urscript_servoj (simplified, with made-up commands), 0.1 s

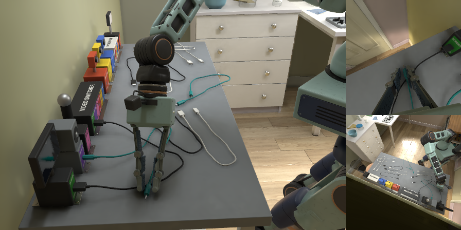R joints -7 69 62 105 -51 33 -42, 245 489 831, -32 40 -86, 79 61 -1, 19. Torso joints 360. Base. Camera -175 813 1313, 62 -59 -51, -70 -71 -2
servoj([-0.1262, 1.2125, 1.0793, 1.8260, -0.8821, 0.5830, -0.7336])
rq_move(220)
set_torso([0.360])
set_base([0.000, 0.000, 0.0000])

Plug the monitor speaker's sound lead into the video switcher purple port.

servoj([-0.1412, 1.2196, 1.0574, 1.8231, -0.8957, 0.5633, -0.7266])
set_base([0.000, 0.000, -0.0001])
